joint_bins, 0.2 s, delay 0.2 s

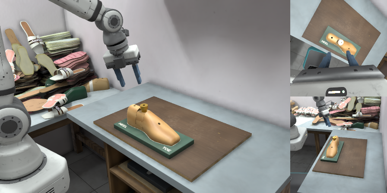R joints 21 -4 127 0 40 132, 437 -143 232, 27 -10 -96, 42 -88 21, 50. Torso joints 494. Camera -254 -734 568, 73 56 -40, 60 -80 -4

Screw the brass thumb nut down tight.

128 128 128 129 129 127 116 128
